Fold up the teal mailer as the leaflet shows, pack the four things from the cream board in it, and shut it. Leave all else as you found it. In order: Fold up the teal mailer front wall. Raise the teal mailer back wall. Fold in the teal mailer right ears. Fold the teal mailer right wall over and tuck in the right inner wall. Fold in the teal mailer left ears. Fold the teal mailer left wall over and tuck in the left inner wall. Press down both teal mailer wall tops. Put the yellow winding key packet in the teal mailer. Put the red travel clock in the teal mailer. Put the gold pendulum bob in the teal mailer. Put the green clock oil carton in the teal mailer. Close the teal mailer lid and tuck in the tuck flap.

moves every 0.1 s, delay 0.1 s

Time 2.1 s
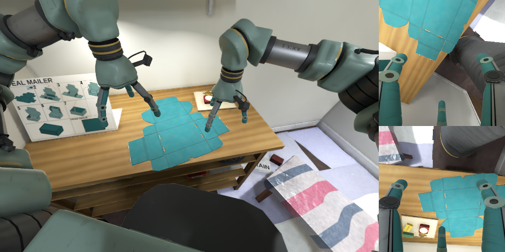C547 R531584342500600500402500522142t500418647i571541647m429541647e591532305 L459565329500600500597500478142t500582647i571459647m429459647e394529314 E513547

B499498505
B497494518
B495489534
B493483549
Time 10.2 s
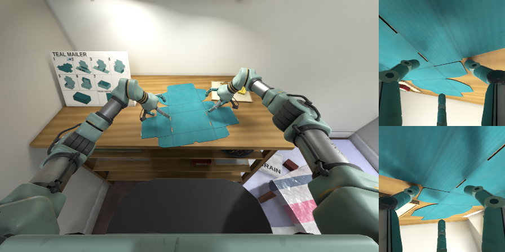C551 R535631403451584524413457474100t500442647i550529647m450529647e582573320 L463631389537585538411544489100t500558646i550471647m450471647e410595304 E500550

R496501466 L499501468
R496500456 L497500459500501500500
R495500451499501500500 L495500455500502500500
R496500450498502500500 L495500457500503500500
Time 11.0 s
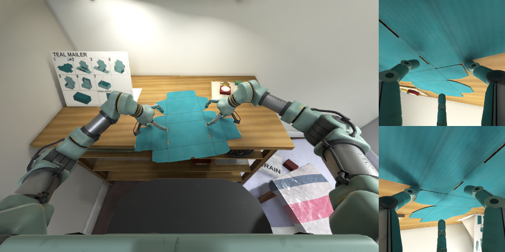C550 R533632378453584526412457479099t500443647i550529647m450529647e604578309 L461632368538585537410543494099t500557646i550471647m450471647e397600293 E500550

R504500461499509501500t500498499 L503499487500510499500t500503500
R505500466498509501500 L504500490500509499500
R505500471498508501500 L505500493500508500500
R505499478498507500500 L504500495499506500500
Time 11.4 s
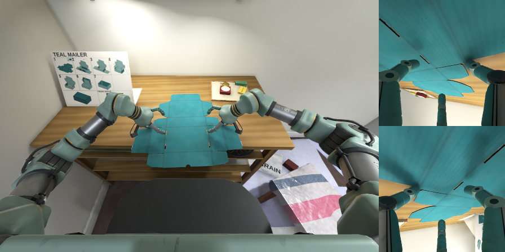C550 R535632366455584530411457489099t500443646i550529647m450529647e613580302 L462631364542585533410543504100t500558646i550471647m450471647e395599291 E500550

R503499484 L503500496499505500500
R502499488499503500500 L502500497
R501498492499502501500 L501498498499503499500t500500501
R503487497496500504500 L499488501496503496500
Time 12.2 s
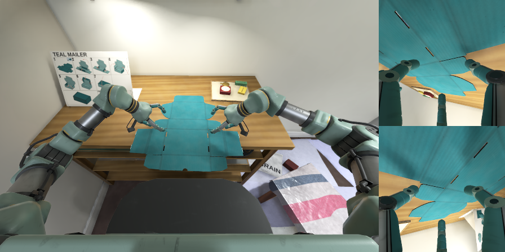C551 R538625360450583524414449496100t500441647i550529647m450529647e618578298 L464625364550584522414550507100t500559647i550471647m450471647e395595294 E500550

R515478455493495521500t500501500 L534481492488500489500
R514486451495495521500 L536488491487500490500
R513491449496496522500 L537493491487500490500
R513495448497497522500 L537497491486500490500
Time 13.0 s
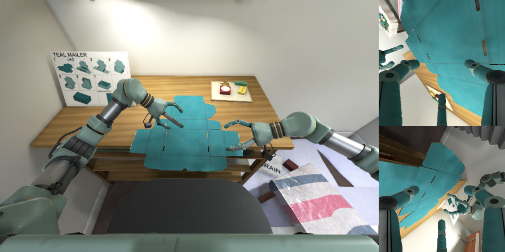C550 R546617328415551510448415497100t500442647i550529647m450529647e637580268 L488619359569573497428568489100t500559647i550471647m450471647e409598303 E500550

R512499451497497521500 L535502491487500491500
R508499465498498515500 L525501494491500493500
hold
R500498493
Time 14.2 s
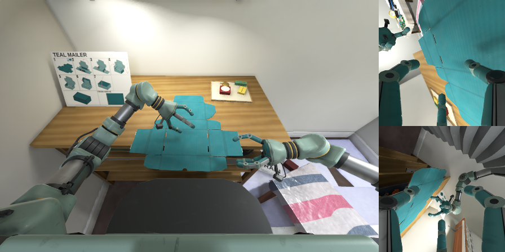C550 R549616313405531506469405499100t500442647i550529647m450529647e642578252 L499620356575564488435573480100t500559647i550471647m450471647e419601306 E500550

hold
hold
R501521493501501506500 L501505494
R501541488502501511500 L503512490
R491549486503501513500 L504517488
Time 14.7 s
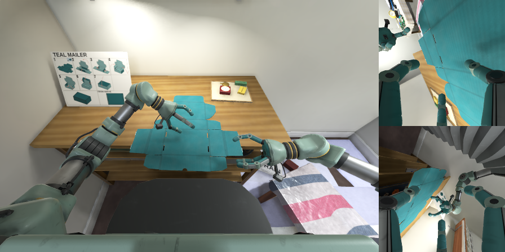C550 R550617312405530506470405498100t500442647i550529647m450529647e642579252 L499620356576564488435573480100t500559647i550471647m450471647e419601305 E500550

R476540488503501511500 L504517490
R457524492502501507500 L502515493
R443511496501501504500 L500514495
R438501498500500502500 L499513497
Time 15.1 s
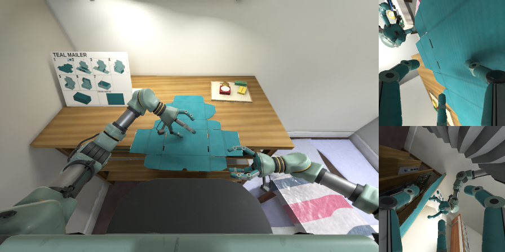C550 R543631309402517508483402496100t500442647i550529647m450529647e636593250 L501626353575564488434573480100t500559647i550471647m450471647e419605303 E500550

R441493499 L500515498
R455482500500499500500 L501513499t500505500
R470472502500498498500 L503511499t500509500
R483463506499497495500 Lt500513500
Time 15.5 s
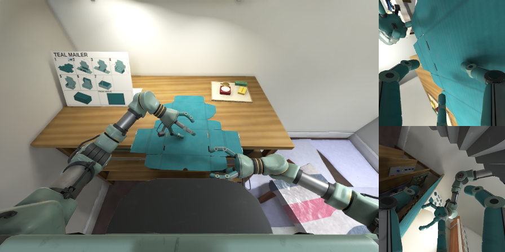C550 R525630309401515507485401496100t500442647i550529647m450529647e630602256 L501629353575565488434572480093t500548646i550471647m450471647e419606303 E500550

R489460512499496493500 Lt500516501
R491461520499495491500 Lt500519501
R491464527499495491500t500505501 Lt500520501
R490471534499495490500t500507501 Lt500522500
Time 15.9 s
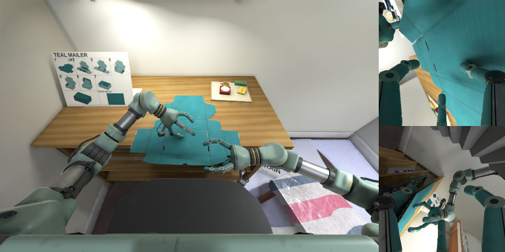C550 R520619312402522503478402497103t500437646i550529647m450529647e631595267 L500629353574566488433572480093t500548646i550471647m450471647e419606303 E500550

R490479540498496488500t500508501 Lt500523500
R489489543496498486500t500509501 Lt500524499
R489497544495501485500t500507500 Lt500526499
R490504540494502485500t500506500 Lt500527498
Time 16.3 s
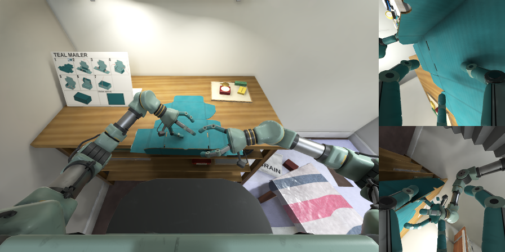C550 R517613323406534498466406499100t500441647i550529647m450529647e628587282 L501629353574566488433572480094t500550646i550471647m450471647e419606303 E500550

R492508533495503487500 Lt500529498
R496507522497502491500t500502500 Lt500530497
R498504513t500499500 Lt500531497
Lt500532496
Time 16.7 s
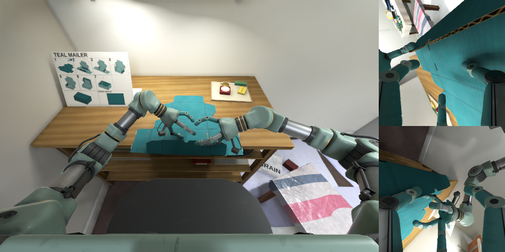C550 R514615334412547497453412506096t500447647i550529647m450529647e622583293 L501628353575566488433572480095t500551647i550471647m450471647e419606303 E500550

R501499501t500497500 Lt500533495
R503494493501500502500t500496500
R504488485499501504500t500495500 Lt500533495
R503486486494504502500 Lt500533494
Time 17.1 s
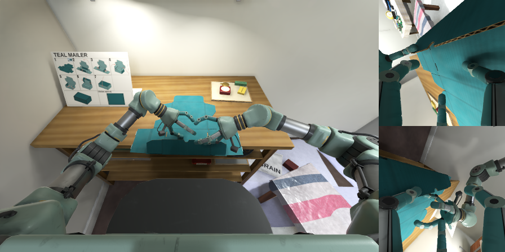C550 R514615334412548497452413506097t500446647i550529647m450529647e621582293 L501628353575565488434572480096t500553647i550471647m450471647e419606303 E500550

R500486490488506498500t500495500 L500510498
R497488497484508494500t500496499 L497499499499499499500t500534494e502504497
R495489500482508491500 L494486499498498498500
R494490500481508491500 L486478501496496498500t500532494
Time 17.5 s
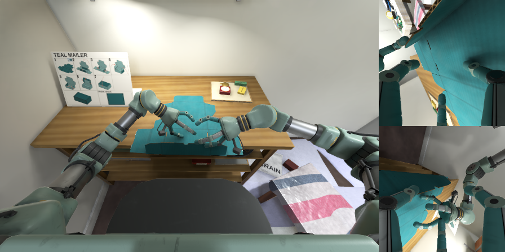C550 R514611330412548498452414518100t500441647i550529647m450529647e623580292 L501628353575565488434572480098t500555646i550471647m450471647e419606303 E500550

R493491501481508491500 L479477503494494498500t500524494
R492493507480509493500t500501500 L473479506492491497500t500511496
R492496514480510494500 L470482508490490497500t500488503
R492502520480510496500t500502501 L468485509489488497500t500476506
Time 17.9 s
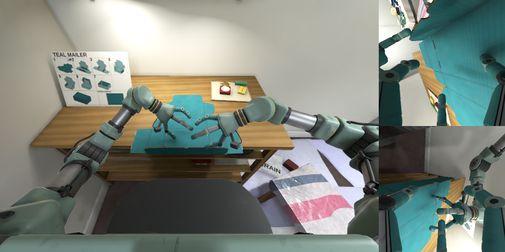C550 R513608331417556494447426541101t500440646i550529647m450529647e621574296 L496621354577563488436572472118t500585641i550471647m450471647e417604302 E500550

R492508522480511497500 L468487510489488497500t500477505
R494519520480511498500 L468488510489488497500t500486502
R495527515480511498500 L467489509489488498500
R495532511480511498500 L467489508489488498500t500498500
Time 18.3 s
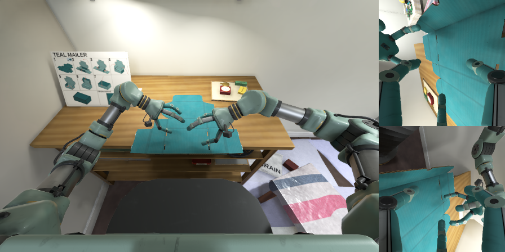C550 R510611337419557491451440563100t500442647i550529647m450529647e615574302 L486617357580559491444569455101t500560647i550471647m450471647e411602300 E500550

R495531508481511497500 L469489508489489498500t500499500
R496521505487508498500 L477492505492492498500
hold
hold
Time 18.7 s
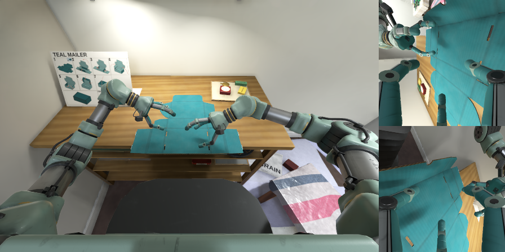C550 R509621341419557488458457580100t500442647i550529647m450529647e611579303 L476614360582556494452564440100t500558647i550471647m450471647e406600299 E500550

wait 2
R500499499500500500500
hold
L501500500
hold
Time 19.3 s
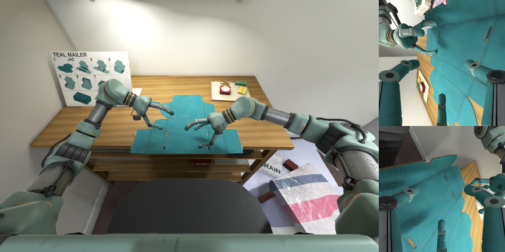C550 R509622341419557488459459581100t500442647i550529647m450529647e611580304 L475613360583556495453563438100t500558647i550471647m450471647e406600299 E500550

hold
hold
hold
R500513502500498500500 L493498498496495498500
R501525505500497500500 L486498498491489496500
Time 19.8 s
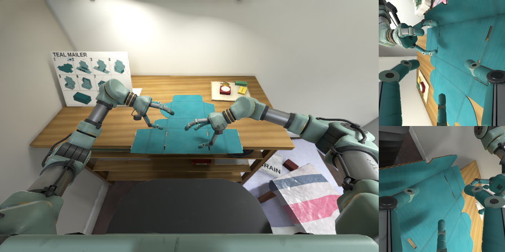C550 R509622341419557488459459581100t500442647i550529647m450529647e611580304 L475614361583556495453563438100t500558647i550471647m450471647e406600299 E500550

R501531504502497500500 L479499498487485495500
R500526502505498500500 L477499499486484494500
R500515497510499500500 L477498500486484494500
R500506494515500499500 L478497500486484493500
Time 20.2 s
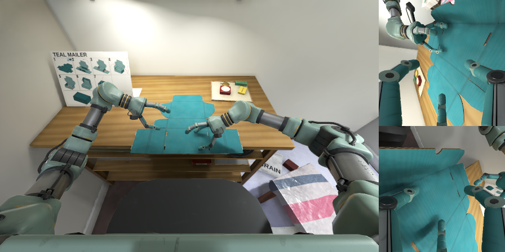C551 R509630343419557486457457579100t500442647i550529647m450529647e608584304 L470613360586552500466557425100t500558647i550471647m450471647e403603294 E500550

R501501493518500499500 L478498500486484494500e496511487
R501500493519500500500 L477499501486484494500
R501501496514500500500 L477499503486484494500
Rt500498500 L477500504485483493500
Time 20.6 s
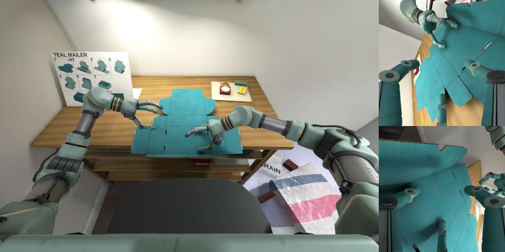C550 R509631342420559496456445571099t500444647i550529647m451530647e611584302 L462613362589546508485546413100t500558647i550471647m450471647e401607290 E500550

R500502500 L478505506486484493500
Rt500497500 L480513508486484493500
L484527511487485493500
Rt500497500m498498500 L492538514488487493500
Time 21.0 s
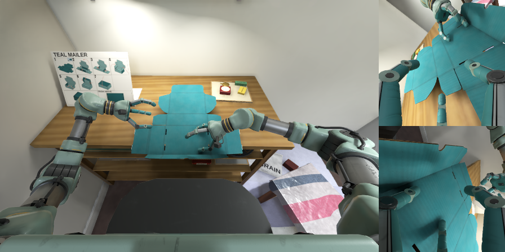C550 R509631341420559500456441568099t500443647i550529647m451530647e613584301 L454614364590541518505531405100t500558647i550471647m450471647e400610286 E500550

Rt500496500 L514536511492491495500
R501503501501500501500 L537524506
R501506503495500501500m498498499 L556512501e535520502
R501509506488500500500 L563505498e538519504
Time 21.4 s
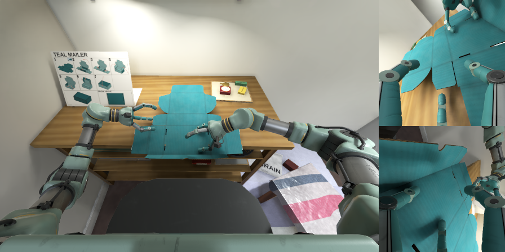C550 R509631341420559500456441568099t500443647i550529647m450529647e613584301 L457625368590537524518520404100t500558647i550471647m450471647e406615284 E500550

R501511508482500500500t500496500 L565501498
R500513508481500500500m496497500 L562500497501500501500
R500512506486500500500t500495500 L545498494506503503500m501500500
Rm495496501 L526495489512507506500
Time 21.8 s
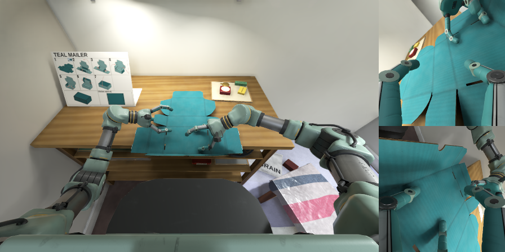C550 R509632343419558489457454577098t500444646i550529647m452531645e608585304 L477627368589538525518520404103t500558647i550471647m445470646e417621285 E500550

Rt500495500m492496501 L511494486517510508500m509503501
Rt500495500m489497502 L504493484519511509500m511504501
Rm484495501 L502494484518511508500m514505501
Rm481495501 L501495486517511508500m517506502
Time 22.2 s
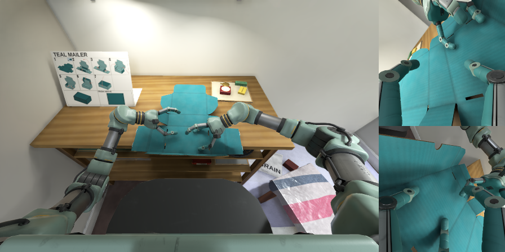C550 R509632344419557486457458580095t500441647i550529647m461531646e607585304 L483627364588541524509535407107t500558647i550471647m439467645e418622284 E500550

Rm478495501 L500498487515510507500m520507502
Rt500498500m475495500 L501499488513509506500m522507502
Rm473495500 L501499488511508505500m524508502
Rt500499500m470496499 L502498488510508505500m526508502
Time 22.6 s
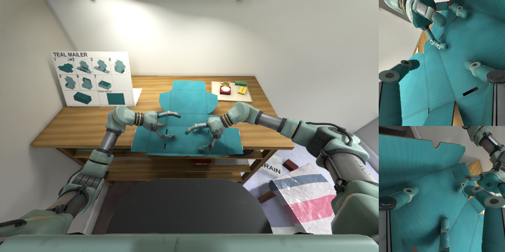C550 R509632344419557487457457580095t500440647i550529647m462530646e607585304 L482628361586545523496551414107t500558647i550471647m439468645e414621282 E500550

Rm468496498 L503497488510508505500i496502500m520506503
Rt500501500m466497497 L505496488510508505500t500489500i482510499m526511502
Rt500501500m464498496 L506495488511508505500t500478498i470518494m537518498
Rm464500496 L507493487510508504500t500477497i471517493m540520497
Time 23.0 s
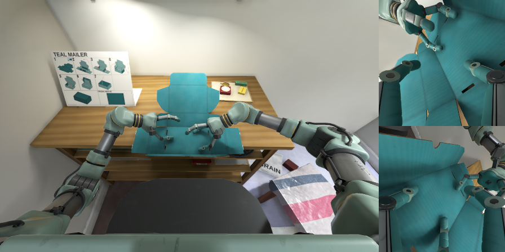C550 R509632344419557486456457579095t500439646i550529647m461529647e607585304 L481628358585547522488559420100t500555647i545474647m441469645e412621281 E500550

Rt500501500m463500495 L508493487510508504500t500511500i516491501m505498501
Rt500501500m461500494 L508495487508508504500m497493500
Rt500501501m462500493 L505502491506505503500m494490499
L502508494504503502500m499495499
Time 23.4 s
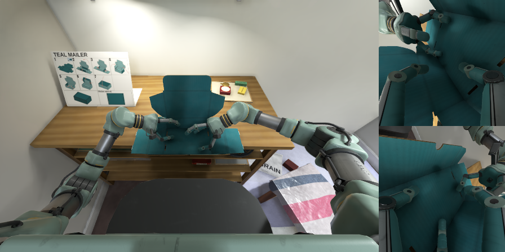C550 R509632344419557485456458579099t500442646i550529647m450529647e606585305 L483627355585549521479566428087t500552647i540477647m450473647e410621280 E500550

L501514496m502496500
R503508501 L501517496m503499501
R508496501499503501500 L501516497500501501500m504502501
R517483502499504503500 Lt500505500m505504501
